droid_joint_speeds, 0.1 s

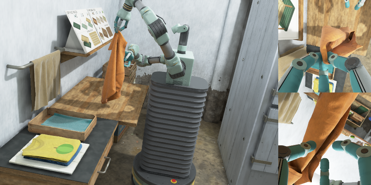R joints 66 31 -51 124 -112 56 77, 434 70 1118, 13 95 -27, -99 14 -1, 34, tips 0 -26 146, 22 12 145, -21 13 145. L joints 153 34 -111 75 -94 122 -147, 466 225 1364, 34 -14 -93, -79 -58 -20, 0, tips 0 9 148, 5 -5 148, -4 -5 148. Torso joints 329. Base. Camera 106 1920 1593, 9 -93 -35, -98 -14 11

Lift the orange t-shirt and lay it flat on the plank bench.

[-0.05, -0.15, -0.07, 0.03, -0.10, -0.01, 0.07, 0.71, 0.000, 0.000, 0.000, 0.000, 0.000, 0.000, 0.000, 0.000, 0.000, 0.00, 0.00, 0.00, 0.00, 0.00, 0.00, 0.00, 0.71, 0.000, 0.000, 0.000, 0.000, 0.000, 0.000, 0.000, 0.000, 0.000, 0.000, 0.000, 0.000, 0.00]
